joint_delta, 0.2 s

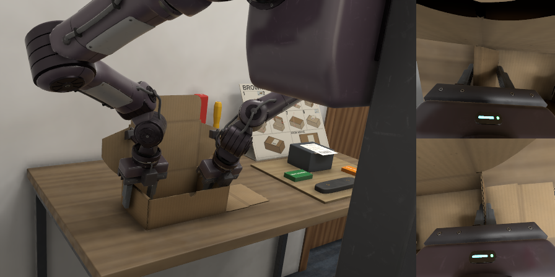R joints 57 31 -106 88 -29 -48 128, 493 -106 24, 49 -1 -87, -3 -100 0, 3. L joints 53 29 -88 80 -53 -37 126, 497 105 35, 25 -2 -97, -1 -100 1, 52. Torso joints 852. Base. Camera -374 542 487, 78 -57 -27, -57 -82 10

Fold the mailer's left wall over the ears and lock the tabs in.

R497494492494513497497497 L498490485484516476490481 B500500500
